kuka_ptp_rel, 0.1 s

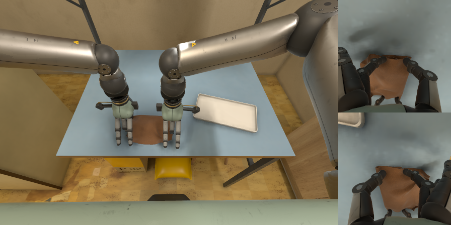R joints 101 12 -112 105 -69 6 5, 454 -16 20, 0 -1 -100, -100 5 0, 38, tips 0 -29 145, 23 102 129, 0 27 147, -23 100 131. L joints 105 34 -119 114 -67 4 -15, 467 163 20, 0 0 -100, 100 -4 0, 37, tips 0 29 145, 23 -101 130, 0 -26 146, -23 -103 129. Torso joints 681. Base. Camera 127 0 576, 57 -1 -82, -1 -100 0

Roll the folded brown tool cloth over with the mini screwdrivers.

R: PTP_REL {A1 -0.10, A2 0.02, A3 -0.09, A4 -0.05, A5 0.07, A6 -0.10, A7 -0.08}
R: GRIP(38.6)
L: PTP_REL {A1 -0.09, A2 0.06, A3 -0.07, A4 -0.10, A5 0.06, A6 -0.07, A7 -0.16}
L: GRIP(37.7)
